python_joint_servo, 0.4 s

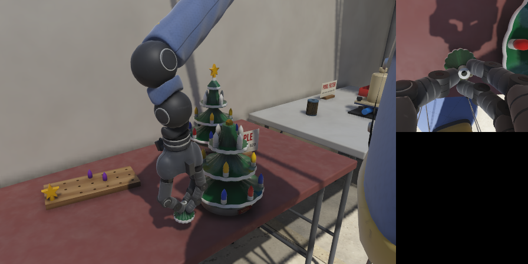R joints 87 26 -124 118 -70 -21 -71, 554 -152 828, 5 -18 -98, -29 -94 16, 0, tips 0 -14 175, 15 15 179, -15 4 175. Torso joints 837. Base. Camera 157 336 1268, 55 -75 -37, -81 -59 0
arm.servo_j([1.522, 0.451, -2.166, 2.068, -1.225, -0.373, -1.239])
arm.gripper.move(0.000)
arm.move_thumb(0.000, -0.014, 0.175)
arm.move_index(0.015, 0.015, 0.179)
arm.move_middle(-0.015, 0.004, 0.175)
torso.move(0.837)
base.move(0.000, 0.000, 0.000)

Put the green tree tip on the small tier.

arm.servo_j([1.539, 0.455, -2.157, 2.085, -1.240, -0.358, -1.227])
arm.move_thumb(0.000, -0.007, 0.173)
arm.move_index(0.015, 0.004, 0.175)
